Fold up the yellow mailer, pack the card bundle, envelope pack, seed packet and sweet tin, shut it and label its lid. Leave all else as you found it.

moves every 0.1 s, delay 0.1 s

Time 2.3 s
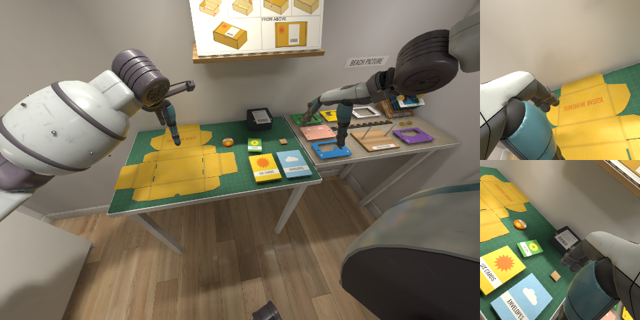C548 R568585360500600500449500586119t521486652i530630654m506630655e635455271 L436594371500600499552500415119t522514652i530370654m506370654e376573266 E469548

hold
R500501500 L500501500
Re509505501 Le500499499
R500501500e516509503 L500501500e501496497
Re521511504 Le501493496
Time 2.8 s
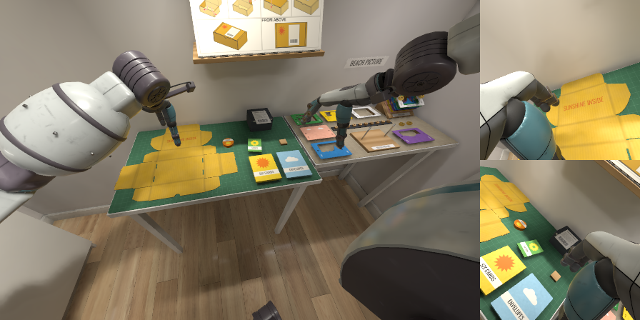C548 R568586360500600500449500586119t521486652i530630654m506630655e636457272 L436595371500600499552500415119t522514652i530370654m506370654e376573266 E469548

Re523514506 L501502500e501492495
R500501500e525514507 Le502490494
Re525514508 L500502500e502489493
Re524515509 Le502487492
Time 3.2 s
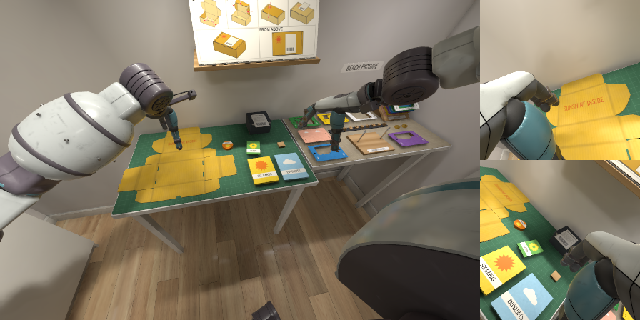C548 R567593362499600500449500586119t521486652i530630654m506630655e644469275 L435602373500600499552500415119t522514652i530370654m506370654e375577266 E469548

R500502500e523514510 Le503486492
Re521513511 Le503484492
R500501500e519511510 Le504483491
Re516510509 Le504483491
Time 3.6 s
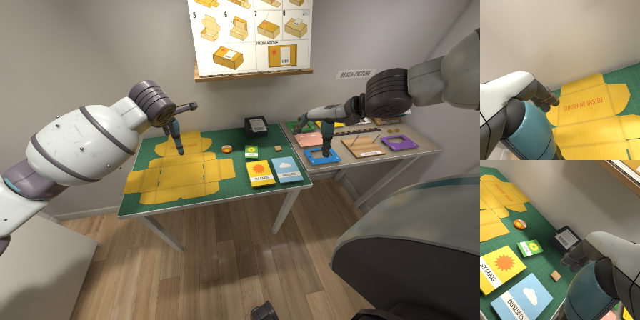C548 R565605366499600500449500586119t521486652i530630654m506630655e653487284 L433614377499600499552500415119t522514652i530370654m506370654e374580266 E469548

Re514509508 Le505484492
R499500499e512508507 L500501499e505485492
Re510506506 L501499499e505486493
R500499500e508505505 Le504487494
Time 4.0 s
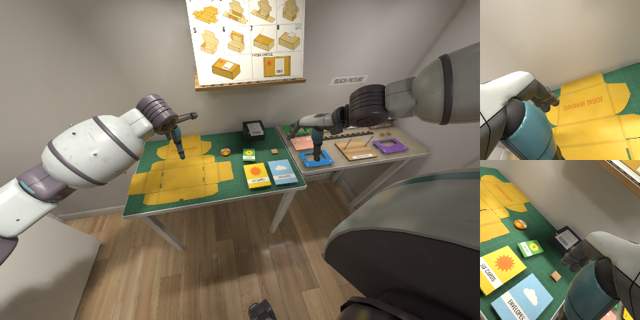C548 R563614369499600500449500586119t521486652i530630654m506630655e655498290 L431623380499600499552500415119t522514652i530370654m506370654e374584267 E469548

Re506504503 L500499500e504490496
R500498500 Le502493497
R499499500
hold
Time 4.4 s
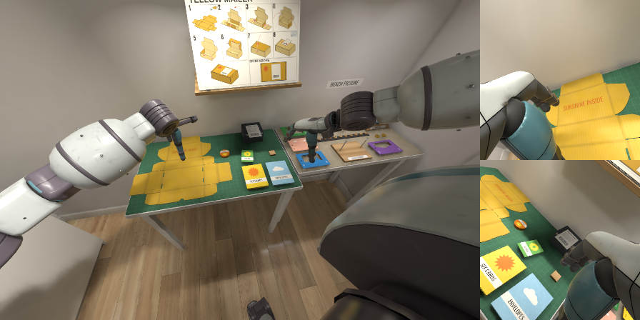C548 R561618372500600500449500586119t521486652i530630654m506630655e656505295 L429628383500600499552500415119t522514652i530370654m506370654e374584268 E469548

hold
hold
hold
hold
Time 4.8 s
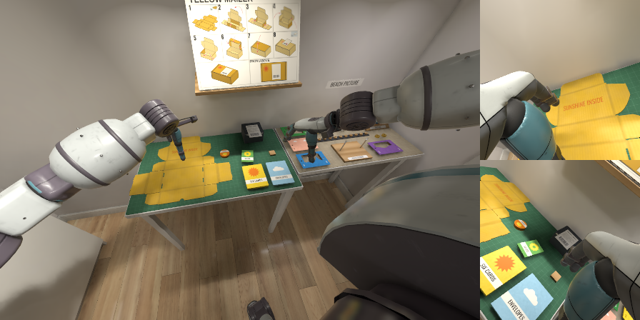C548 R561618372500600500449500586119t521486652i530630654m506630655e656505295 L429627383500600499552500415119t522514652i530370654m506370654e374584268 E469548

hold
R500499501 B500501499
R500499502 L500499499 B501503498
R500500502500499500500 L499499498500499500500 B501504496
R499500502 B502505496
R500500503500499500500 L499500498500499500500 B502505495
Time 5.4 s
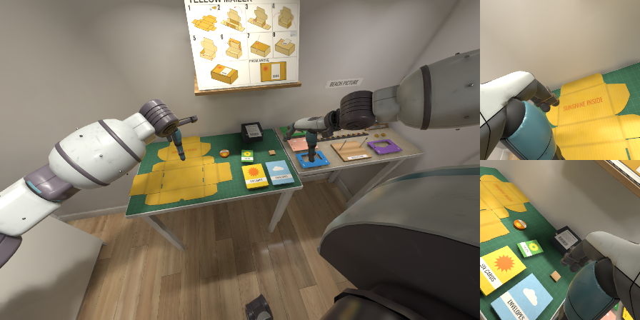C548 R561618372499600500448500585119t521486652i530630654m506630655e656505295 L429627383500600499553500415119t522514652i530370654m506370654e373584268 E469548

R500499504500499500500 L500500498500499500500 B502506494
R500500504500498500500 L500500498500499500500 B502507493
R500500504 L499499497500498500500 B503509492
R499499505501498500500 L498499496500498500500 B504510491
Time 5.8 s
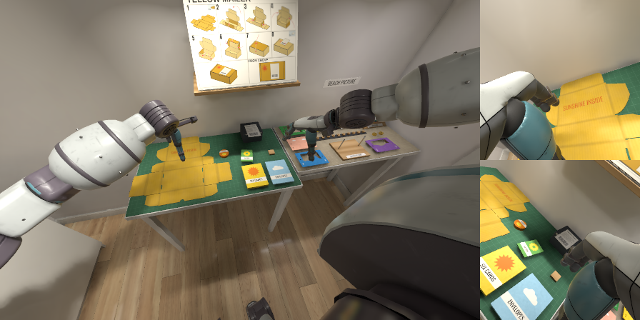C548 R561618374499600500446500584119t521486652i530630654m506630655e655504296 L429627382500600499554500416119t522514652i530370654m506370654e373584267 E469548

R498499506500498500500 L498500496500498500500 B504511490
R499500506500498500500 L498500497500498500500 B504511490
R500500506500498500500 L499500497500498500500 B504512489
R500500506500498500500 L500499496500498500500 B504512488
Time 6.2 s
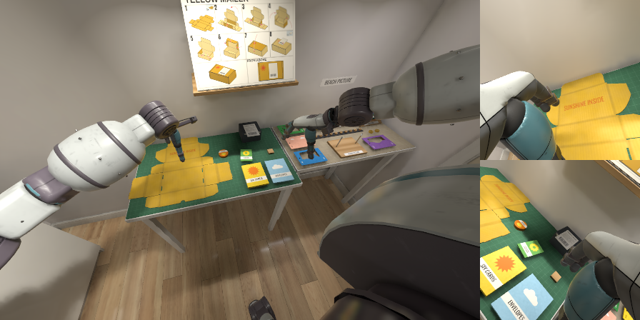C548 R561618376500600500444500583119t521486652i530630654m506630655e655504297 L428627380500600499556500417119t522514652i530370654m506370654e373585267 E469548

R499500507500497500500 L500500495500497500500 B504513487
R499500508500497500500 L499500495500497500500 B505514487
R499500508500497500500 L499500495500497500500 B505515487
R498500508500497500500 L498500495500497500500 B505515486
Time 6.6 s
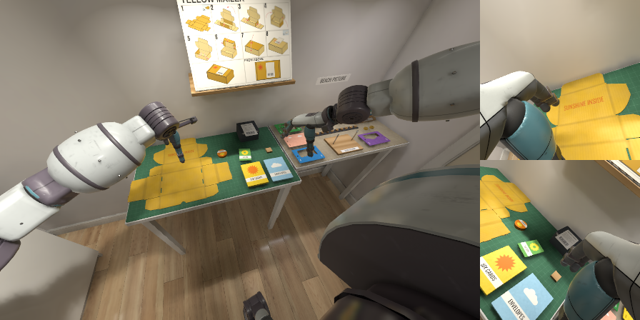C548 R560618380500600500440500580119t521486652i530630654m506630655e652504300 L428627378500600500560500420119t522514652i530370654m506370654e372585266 E469548

R498500508500497500500 L499501494499497500500 B505515486
R499499508500498500500 L500500494499497500500 B506516485
R500500508500498500500 L500499495500497500500 B506516485
R499500509500497500500 L499500495500497500500 B506516485
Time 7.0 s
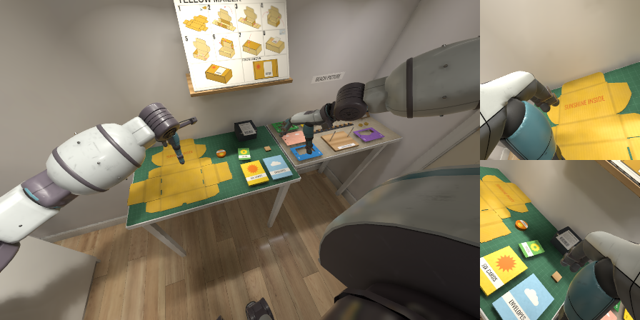C548 R560618383500600500437500578119t521486652i530630654m506630655e651504302 L428627376500600499564499423119t522514652i530370654m506370654e372586266 E469548

R498500509500496500500 L499500494500497500500 B506517485
R498500509500497500500 L500500494500497500500 B506517484
R498500509500497500500 L499499495500497500500 B505517484
R498500508500497500500 L499500495500497500500 B505516485
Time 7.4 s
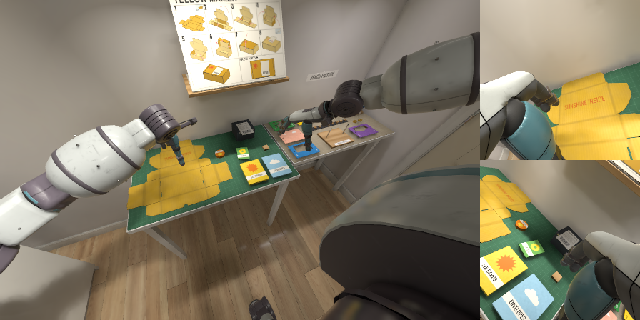C548 R559618386500600500434500575119t521486652i530630654m506630655e651504305 L428627374500600500567500425119t522514652i530370654m506370654e373587264 E469548

R499500508500497500500 L500500494500497500500 B506516485
R498500509500497500500 L500500494500497500500 B506516485
R497500509500497500500 L500500495499497500500 B506516485
R498500509500497500500 L500500495499497500500 B505516486
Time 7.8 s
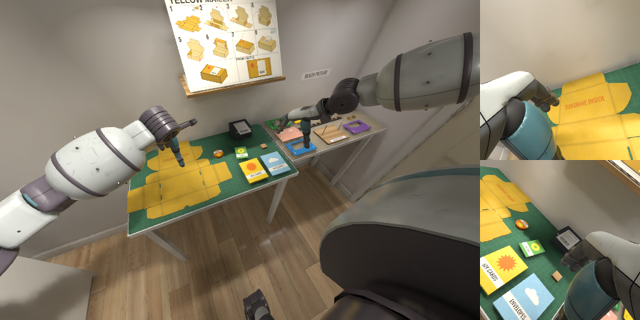C548 R558618390500600500431500572119t521486652i530630654m506630655e650506308 L427627371500600500570500428119t522514652i530370654m506370654e372587264 E469548

R498500508500497500500 L500500495500497500500e499498500 B505515486
R498500507500498500500 L500500494500497500500 B505515486
R498500507501498500500 L500499495500498500500 B505514486
R498500507500497500500 L500500496500498500500 B505514487
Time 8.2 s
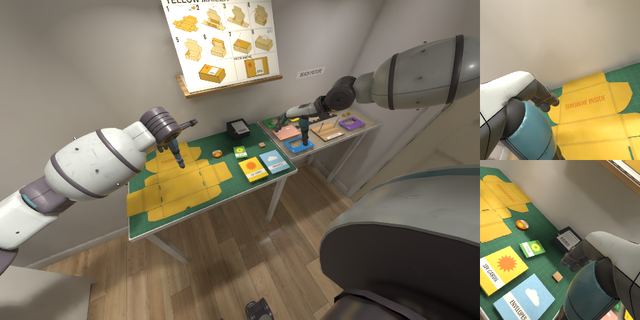C548 R557618394500600500428500569119t521486652i530630654m506630655e650509310 L427627369500600499573500432119t522514652i530370654m506370654e372587264 E469548

R498501506500497500500 L500501496500497500500 B505513488
R498500506500498500500 L500500496 B504512489
R498500506500498500500 L500500496500498500500 B504511490
R499500506 L501500496500498500500 B503511490
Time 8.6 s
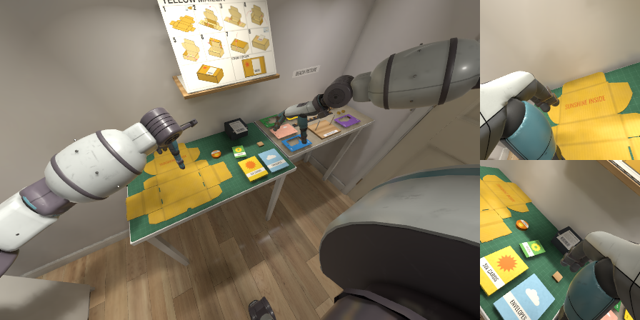C548 R557618396500600500425500566119t521486652i530630654m506630655e651514310 L427627367500600500575500434119t522514652i530370654m506370654e372588263 E469548

R499500505500498500500 L501500497499498500500 B503510491
R498500504 L500500497 B503509492
R498500504500499500500 L500500497500498500500 B503508493
R499501504500499500500 L500501498 B503507493
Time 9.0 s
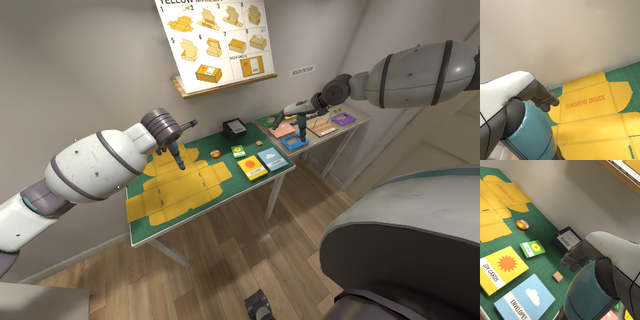C548 R556618398500600500423500564119t521486652i530630654m506630655e651517312 L427627366500600499577499436119t522514652i530370654m506370654e372588263 E469548

R499500503 L500500499 B502506494
R499499502500499500500 L500499499500499501500 B501505495
R500500502 L501499498 B501504497
B501502498
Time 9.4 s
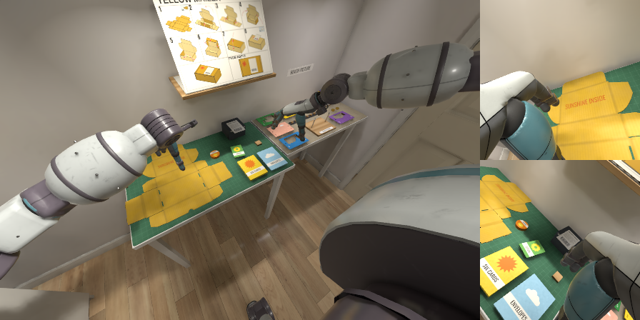C548 R555618399500600500422500563119t521486652i530630654m506630655e651519312 L427627365500600499578500438119t522514652i530370654m506370654e372589263 E469548

R500500501 B501501499
R499500501500499500500
hold
R500500500
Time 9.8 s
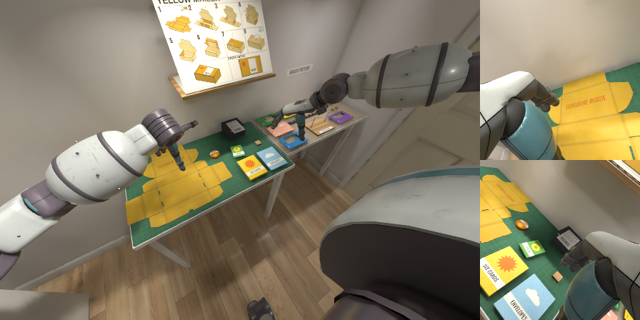C548 R555618400500600500422500563119t521486652i530630654m506630655e651520313 L427627365500600499578500438119t522514652i530370654m506370654e372589263 E469548

hold
hold
hold
hold
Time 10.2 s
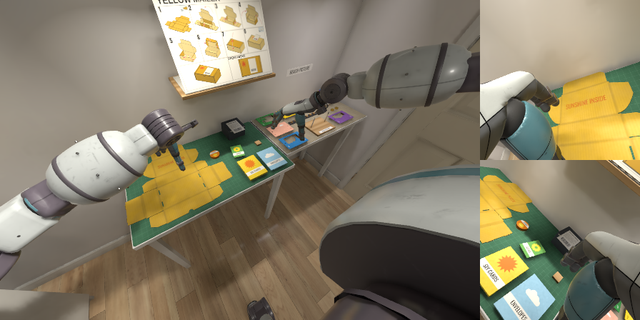C548 R555618400500600500422500562119t521486652i530630654m506630655e651520313 L427627365500600499578500438119t522514652i530370654m506370654e372589263 E469548

E510500
E535500
E564501
E582501
E578501
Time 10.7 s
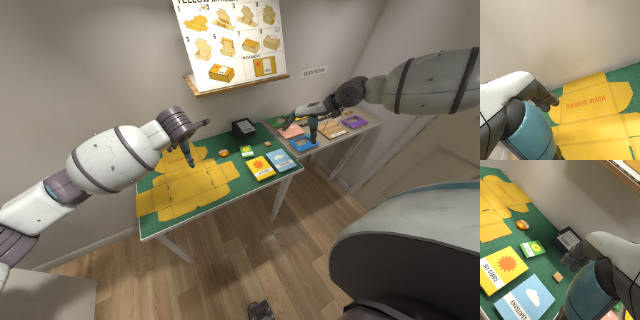C548 R573618393500600500429500571119t521486652i530630654m506630655e659520296 L443627372499600499571500430119t522514652i530370654m506370654e376589277 E475548

E554501
hold
hold
hold
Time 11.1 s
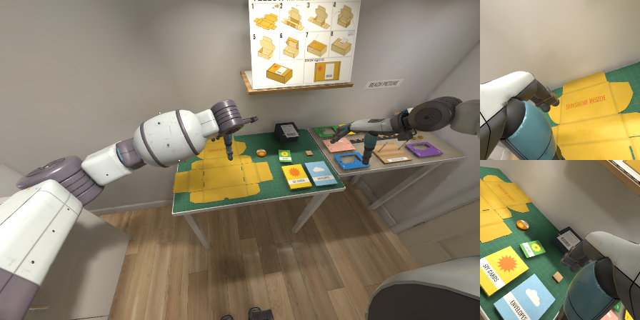C549 R614618367500600500451500587119t521486652i530630654m506630655e670520250 L482627382499600500549500413119t522514652i530370654m506370654e393589309 E491549

hold
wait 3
Li499500500m500508500
Li496500500m500539493
Li494500499m501567467
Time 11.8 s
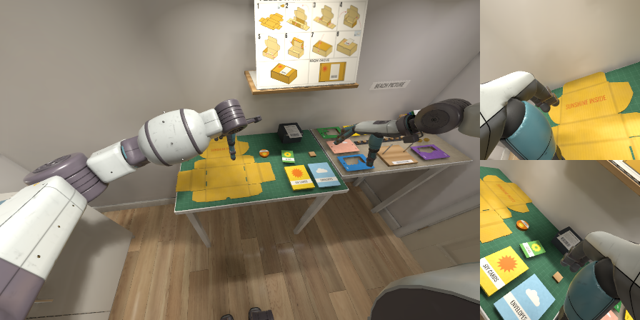C549 R615618366500600500452500588119t521486652i530630654m506630655e670520249 L483627383499600500549500413119t522514652i530370654m506372654e394589310 E491549

Li493500499m502561446
Li497499500m499534453
Lm500508474
Li499500500m501502489
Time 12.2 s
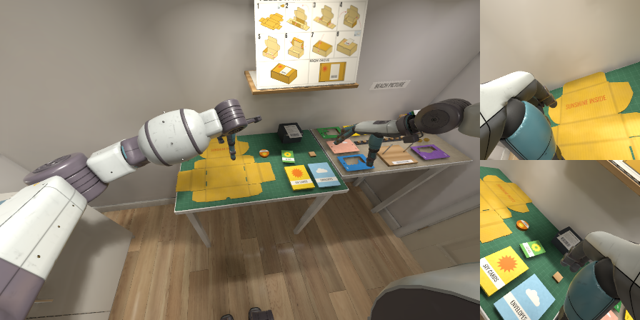C549 R615618366500600500452500588119t521486652i530630654m506630655e670520249 L483627383499600500549500413086t522514652i523370653m507444604e394589310 E491549

hold
Li499500500m501501497
Ri499500500m500492500 Li499500500
Ri496500500m500468494
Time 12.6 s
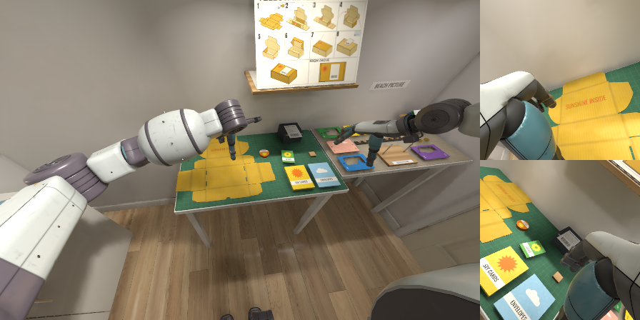C549 R615618366500600500452500588119t521486652i530630654m506630655e670520249 L483627383499600500549500413086t522514652i522370653m508446594e394589310 E491549

Ri493500499m501438471
Ri493500499m502437446
Rm502462452
hold
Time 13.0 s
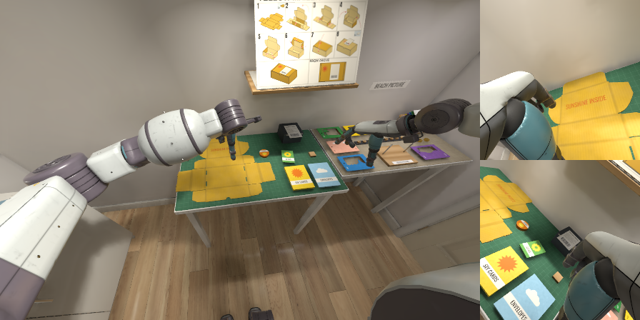C549 R615618366500600500452500588091t521486652i523629653m507567625e670520249 L483627383499600500549500413086t522514652i522371653m508446593e394589310 E491549

Rm501497491
Rm501499494
hold
R499501500m500500497
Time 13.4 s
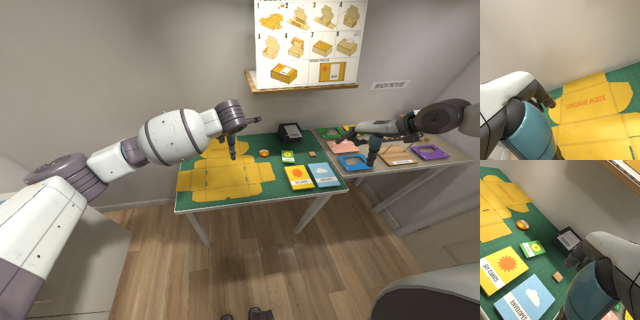C549 R615618366500600500452500588085t521486652i522629653m508554596e670520249 L483627383499600500549500413086t522514652i522371653m508446593e394589310 E491549

R496503499500499500500
R492507497499498501500
R487511494498496501500e502514503
R481515492498495501500e503522503
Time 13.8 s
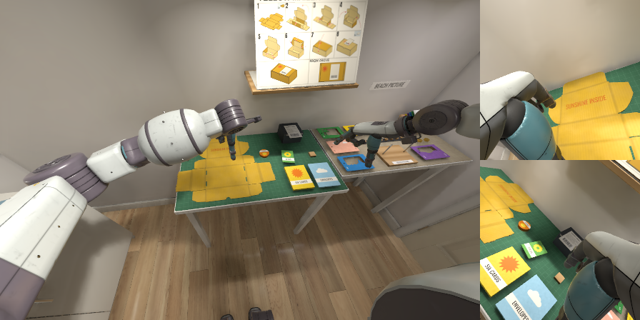C549 R613619366499600500450500587085t521486652i522629653m508554593e671521249 L483627383499600500549500413086t522514652i522371653m508446593e394589310 E491549

R475517491498493501500e503529505
R469519490498492501500e502532508
R464521489497491501500e502533509
R459522488497489502500e500538512
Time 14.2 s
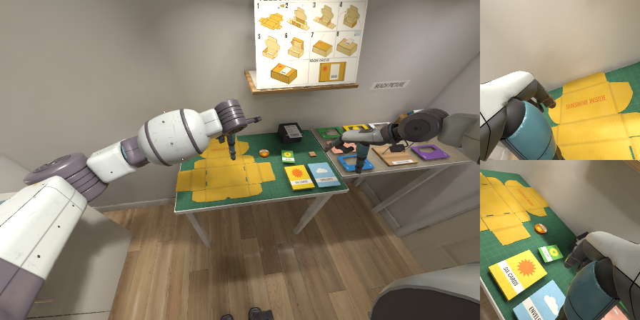C549 R601628361498600496441502581085t521486652i522629653m508554593e672536253 L483627383499600500549500413086t522514652i522371653m508446593e393589310 E491549

R455521487498487502500
R451519486499487501500
R448517486499486501500e493543519
R445514486499485501500
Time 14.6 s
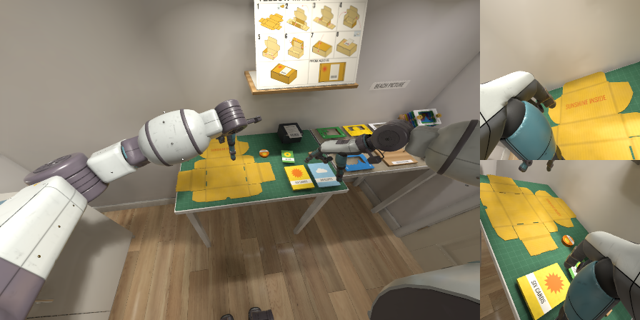C549 R584636356498600493429503570085t521486652i522629653m508554593e671549257 L483627383499600499549500413086t522514652i522371653m508446593e393589310 E491549

R443511486500484501500
R444509486501484501500e486540523
R448506487502485501500e485535523
R449503487502485501500e483533524
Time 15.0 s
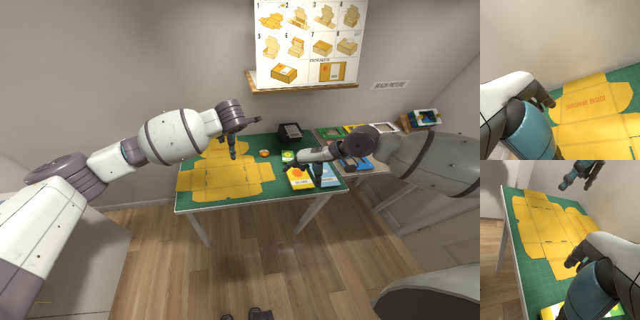C549 R562641350498600492415503553085t521486652i522629653m508554593e666567266 L483627382499600500549500413086t522514652i522371653m508446593e394589310 E491549

R453501487502486500500e483530523
R458498489503488500500
R463499489503489500500
R469498490503490500500
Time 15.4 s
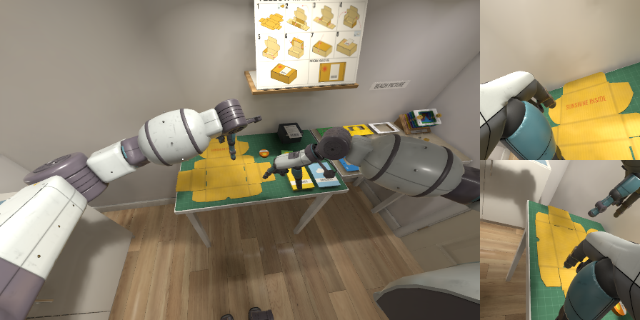C549 R542641345499600496406501534085t521486652i522629653m508554593e659580276 L483627383499600500549500413086t522514652i522371653m508446593e394589310 E491549

R475497492502492500500
R481498494501494500500
R487498496501496500500
R494499498
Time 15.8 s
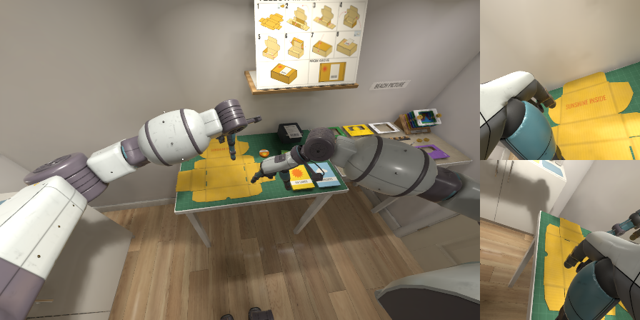C549 R531641342500600499403500522085t521486652i522629653m508554593e653587282 L483627383499600500549500413086t522514652i522371653m508446593e394589310 E491549

hold
hold
hold
R499502503500499501500t500502501i500491502 L494504495500508500500t500498501i500502501
R498504506500497501500t500506501i500487502 L488508489501516500500t500494502i500506502
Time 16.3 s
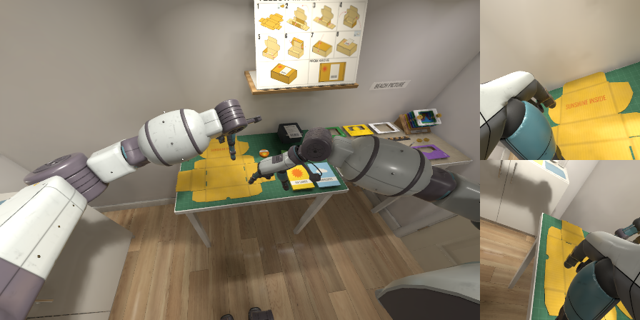C549 R529640341500600500402500521085t521486652i522629653m508554593e652588283 L483627383499600500549500413086t522514652i522371653m508446593e393589310 E491549

R497505506500497501500t500509501i500486501 L485510486502520499500t500491501i500508501
R497504506500497501500t500511501i500489500 L485510486501520498500t500490501i500510501
R499505506500497501500t500511501i500490500 L485510487501520499500t500490500i500510500e465496475
R499506506500497501500i500490498e497501504 L486510487501520499500t500490500i500510500e466494474
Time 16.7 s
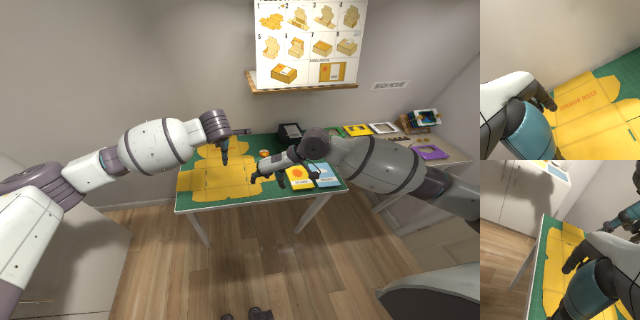C549 R528642344499600500401499517068t522495654i522613654m508554593e651590284 L478631378500600501525501403071t522504654i522380655m508446593e381589301 E491549

R498506506500498501500t500504499i501489492 L486510487501520499500t500490500i500510500e468494473
R498504507501498501500t500506499i502490486 L486510486501520498500t500490499i500510498e470494472
R498505506500497501500t500509499i503491483 L485511486501519498500t500490496i500510492
R498504507500497501500t500509498i502491489 L485510487501519498500t500490490i501510487
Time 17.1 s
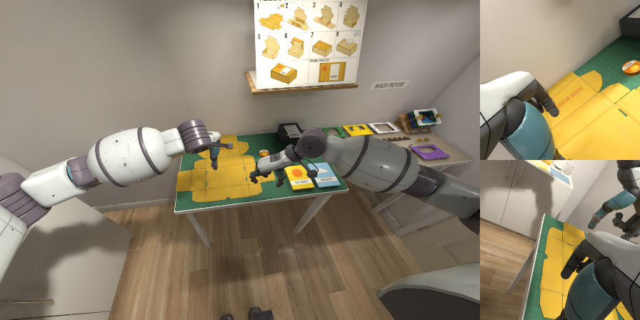C549 R527644346497600500401497513051t522504654i523598646m508554593e649591285 L472635372501600503496503400052t522492653i522394654m508446593e367586290 E491549

R499505507500497501500t500509493i501491495 L485510487501520499500t502490485i503509484
R498506506500497501500t501510485i500496499 L486510487501520499500t502492484i503509489
R498505506500497501500t502511482i500496500 L486510487501520499500t501493489i502509494
R498505506500497501500t502510487i501496500 L485511487500520498500t500492495i501509498
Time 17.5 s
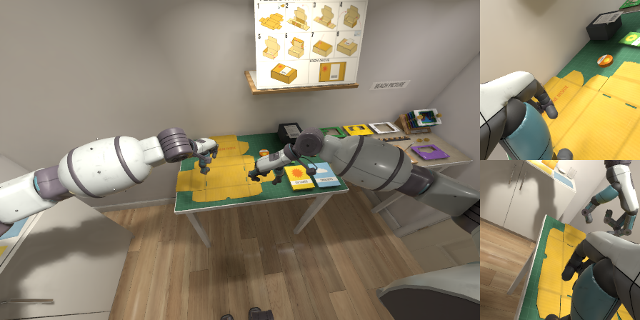C549 R527646349495600500400495509033t522518646i525587635m508554593e648593287 L466639367503600504468505405031t524478638i525408637m508446593e357583279 E491549

R499505507501498501500t501509494 L485510488500520498500t500491498i500503499
R498505507501498501500t500502501i500499499 L485510488501519499500t500493500i500503500e484484483
R498505506500497501500t500503500i501494498m500500497 L486510487501519499500t500502501i500503499m500500498
R498505506500497501500t500497499i499500500m500500499 L485510488501520499500t500503500i500501500m500500499
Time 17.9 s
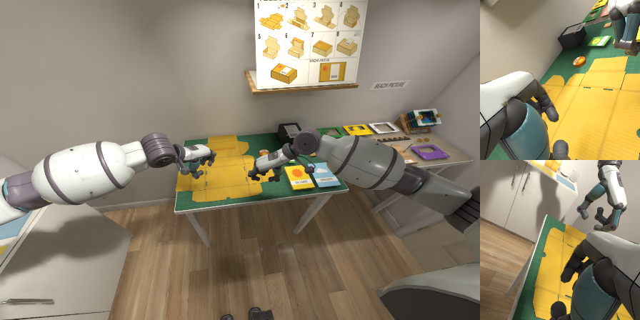C549 R526648352493600500400493505020t524528634i526584635m508554593e646595288 L460644361505600504442506419018t524469633i525415635m508446593e350578271 E491549

R498505507500497501500t500500498i500501501m500500501 L485511488500520499500t500499499
R498505507500497501500t500504499 L485510488500520499500t501496498i501503499
R498505506500497501500t501506499i501496499m500500499 L486510488500520499500t501491497i501509497m500500497
R498505506500498501500t501510497i502490496m500499496 L486510488501519499500t500499501i500500501m500500501
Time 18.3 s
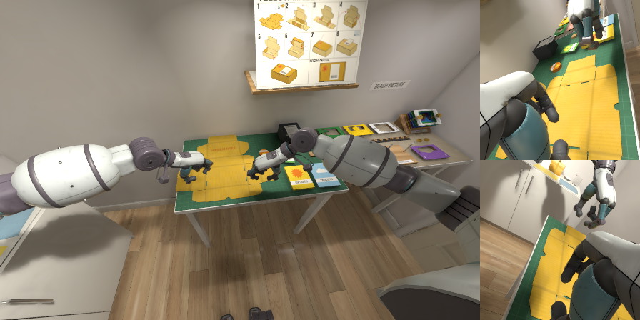C549 R525651355492600500400492500018t524530633i526583635m508554593e643597290 L454648355507600504419508442015t524468632i526418634m508446592e345572265 E491549

R499505506500498501500t500501500i500501500m500500501 L485511488500519499500
R499507506500497501500i499505502m500500502 L486512488500519499500
R498512505500497501500 L488516490500517499500t500501500
R497519504500498501500 L491523491500514500500i500499500
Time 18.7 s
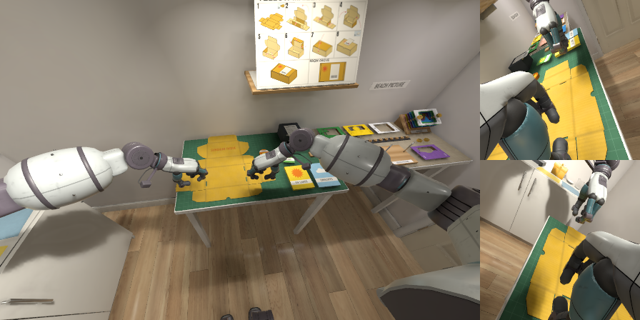C549 R524653357490600500401490497013t525534632i526581634m508554593e641599291 L449652351509599504407510463015t524467633i526417636m508446593e344573263 E491549

R497529503 L496531495500509500500
R498534501 L499535498500504500500e507514505
R499523500 L501524499
R500508500 L500508500
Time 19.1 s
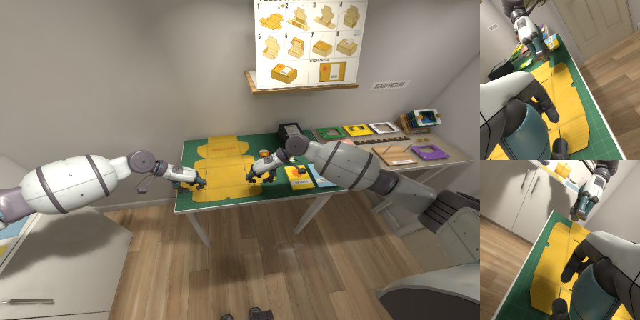C549 R523664359489599499401489495016t524533633i526583635m508554593e638604291 L446665348510599502403511477016t524467633i526416636m508446593e346579263 E491549

hold
hold
L500500500
hold
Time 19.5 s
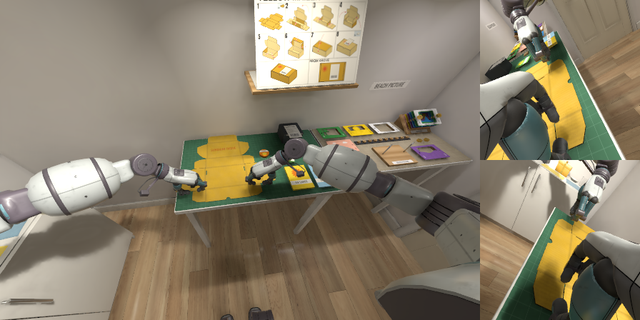C549 R523666359489599499401489495016t524533633i526583635m508554593e638605291 L446667348510599503403511477016t524467633i526416636m508446593e346579263 E491549

R500507501 L500506501
R500518501 L500518502500501500500
R500523500 L501523502
R500517501 L502517502
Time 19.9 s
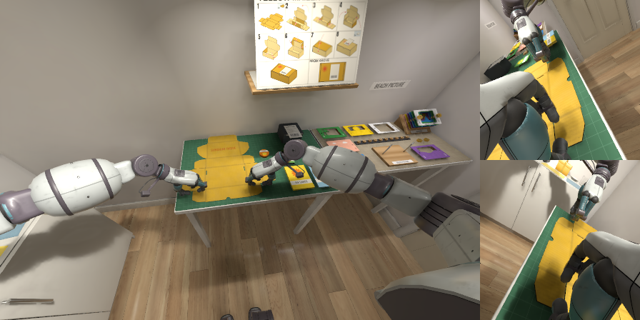C549 R523669359489599499401489495016t524533633i526583635m508554593e637606291 L446670349510599502403511477016t524467633i526416636m508446593e347581264 E491549

R499508501 L501507501
R499503499
hold
hold
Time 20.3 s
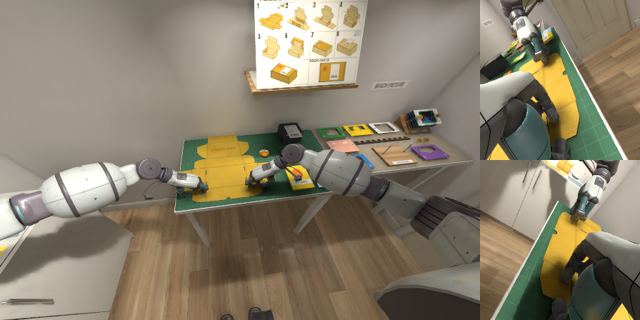C549 R523674359489599499401489495016t524533633i526583635m508554593e636608290 L447674349510599502403511478016t524467633i526416635m508446593e349584264 E491549

Rt500500501
R500502500i499501500 L500501501
R500504500 L500503501
hold
Lt500501501
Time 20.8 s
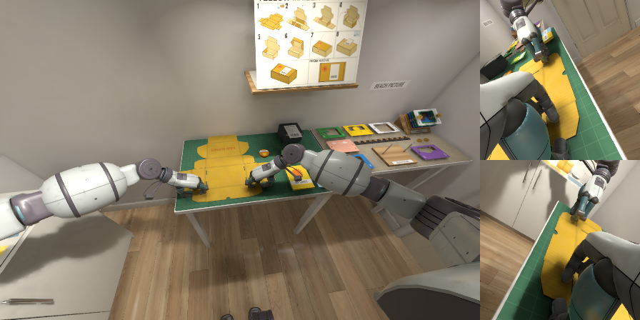C548 R523674359489599500401489495015t524533633i526583635m508554593e636608290 L447675349510599503403511478015t524467633i526417635m508446593e349584265 E491549

Ri499501501
Li499500500
hold
R498504500 L501503501
R495503499 L504503501
R492503499 L507502501i499499500
R491502499t500499501 L508502501t499501501
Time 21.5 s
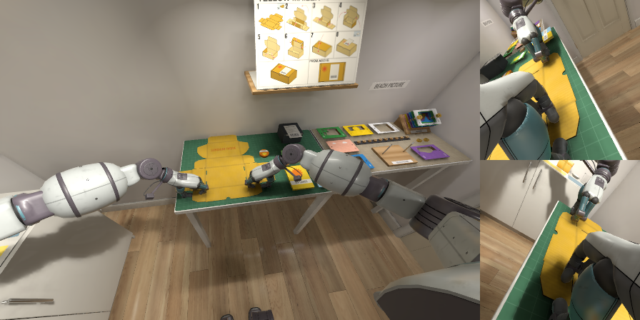C548 R522674359490599500401490495016t524533633i526583635m508554593e635608291 L447675349510599503403510478016t524467633i526417635m508446593e349584265 E491549

R491499499t500500501 L509499501i500499500
R492494498t500502500i500499500e500497504 L508493501i500501500
R492488499500500500500t500504499 L508487502500500500500t500497499i500501500e500492506
R492483499500500498500t500506497 L509482502499500502500t500494497
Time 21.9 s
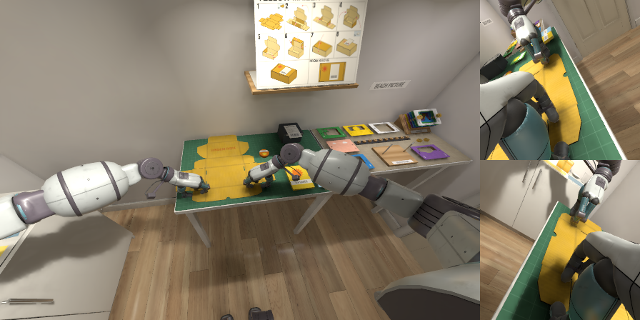C549 R521672359490600499401490495021t524528636i525584636m508554593e635608291 L448673349509600502403510478021t524472636i525416635m508446593e349583265 E491549

R490481498501500496500t500509496 L512481501499500504500
R487484498500500493500t500510495 L514484501498501507500t500491495
R484487498500500491500t500511495 L516488502498501508500t500490495
R482490498500499491500t501512495 L517491503498500509500t501490496
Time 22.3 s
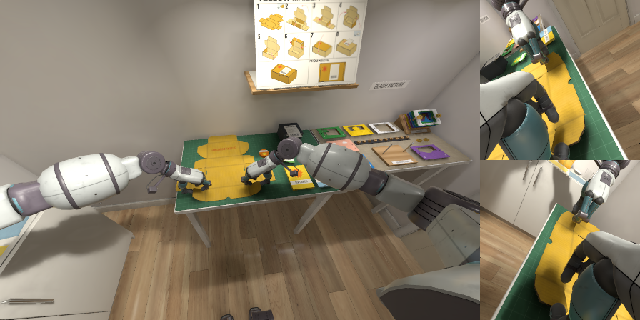C548 R519665359497600500400497496022t524527635i525583636m508554593e634605296 L451666350503600501403503477021t523472635i526417635m508446593e349578270 E491549

R482494498500499492500t501511496 L518494503497500508500t501490496
R481496498500500493500t501510498 L519496503497500508500
R482498498500500493500 L518499503498501507500
R482500499500500494500 L518500503499501505500t500497501e513496521
